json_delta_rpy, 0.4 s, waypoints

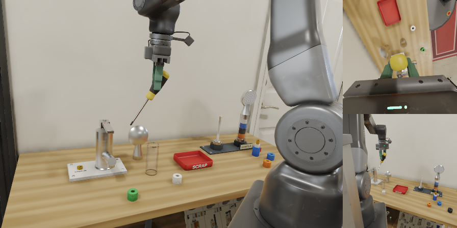R 519 -142 295, 2 2 -100, -69 72 0, 33. Base. Camera 91 495 415, 48 -84 -26, -85 -51 8

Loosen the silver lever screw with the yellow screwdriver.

{"arm": {"position": {"x": 109.1, "y": 87.5, "z": 77.9}, "rotation": {"roll": -19.2, "pitch": 19.3, "yaw": -9.7}, "grip": 0.21}, "base": {"forward": -0.1, "left": 0.0, "turn_left": 0.0}}
